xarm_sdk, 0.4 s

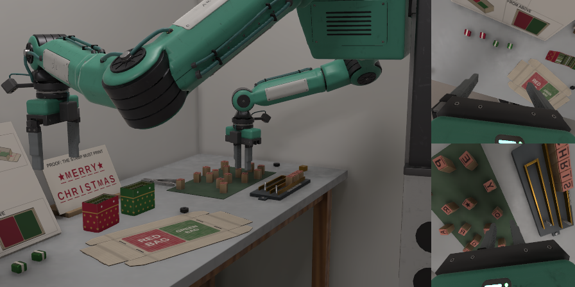R 447 -454 62, 0 0 -100, -91 41 0, 31. L 594 303 234, 0 0 -100, 0 -100 0, 110. Base. Camera -117 1284 486, 35 -92 -19, -94 -35 -1
right.set_servo_cartesian([446.9, -454.5, 61.9, -179.9, 0.0, -114.5])
right.set_gripper_position(237)
left.set_servo_cartesian([593.5, 302.7, 233.9, -180.0, 0.1, 0.0])
left.set_gripper_position(850)
base.move(0.0, 0.0, 0.0)

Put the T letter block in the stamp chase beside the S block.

right.set_servo_cartesian([493.7, -457.2, 55.9, -180.0, -0.3, -119.5])
left.set_servo_cartesian([593.5, 302.8, 233.9, -180.0, 0.1, 0.0])
